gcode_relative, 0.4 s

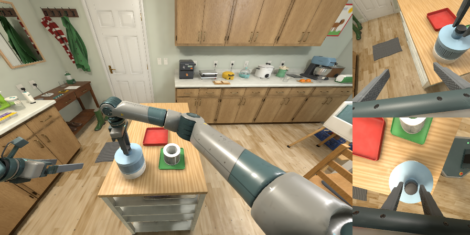R 626 136 195, 0 0 -100, -100 8 0, 48. L 571 389 220, 57 -24 -79, -38 -92 0, 128. Base. Camera 141 -18 703, 79 -20 -58, -25 -97 0

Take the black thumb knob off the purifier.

T1 G91 G1 X-0.5 Y-0.3 Z-0.2 A-0.1 B0.1 C0.2 S0.0
